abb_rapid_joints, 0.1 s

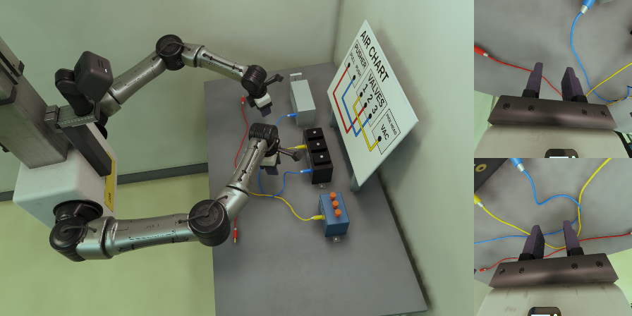R joints 91 11 -91 68 82 -88 82, 640 -30 108, 14 -6 -99, -41 -91 0, 35. L joints 100 33 -109 74 95 -75 54, 664 245 108, 15 4 -99, 25 -97 0, 36. Torso joints 279. Base. Camera 520 -700 1141, 0 58 -81, 98 -17 -12
T_ROB_R: MoveAbsJ [90.6,11.2,-90.8,68.4,82.3,-88.2,81.6], vmax, fine, tool0;
T_ROB_R: g_MoveTo 35.5;
T_ROB_L: MoveAbsJ [100.4,33.0,-108.6,73.7,94.7,-75.3,54.4], vmax, fine, tool0;
T_ROB_L: g_MoveTo 35.6;
Set_torso [279.3];
Set_base [0.0,0.0,0.0];

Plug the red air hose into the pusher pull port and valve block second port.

T_ROB_R: MoveAbsJ [90.7,11.1,-90.8,68.0,82.2,-88.1,81.3], vmax, fine, tool0;
T_ROB_L: MoveAbsJ [100.4,32.8,-108.5,73.3,94.7,-75.2,54.2], vmax, fine, tool0;
Set_base [-46.9,4.5,0.1];
